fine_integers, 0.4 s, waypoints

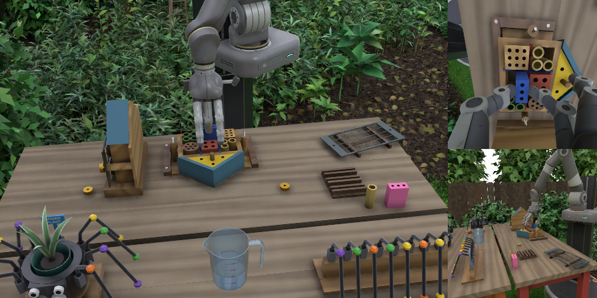R 226 -338 120, 5 -4 -100, 82 -57 7, 19, tips 0 -23 176, 30 95 176, 0 19 178, -30 95 176. Base. Camera 1219 -1091 863, -64 53 -56, 65 76 -4
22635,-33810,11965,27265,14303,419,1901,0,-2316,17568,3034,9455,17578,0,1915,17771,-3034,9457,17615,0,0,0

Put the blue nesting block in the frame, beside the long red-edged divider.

22761,-33891,10895,27259,14296,417,412,0,-1309,17269,3034,9417,17595,0,472,17193,-3034,9419,17632,2,0,-4
